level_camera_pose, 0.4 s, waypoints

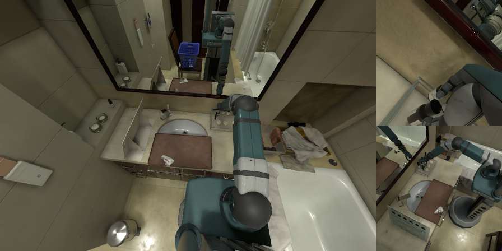R 255 832 718, -2 100 1, 14 -1 99, 25, tips 15 19 124, 15 75 126, 6 43 74. Base. Head 8 55. Camera 1755, 0 82 57, 100 0 0
R564708430498600501514499599025t500500500i500500500m500500500 B500500500 E500500

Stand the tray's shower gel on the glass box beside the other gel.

R563708429522597505480499598025
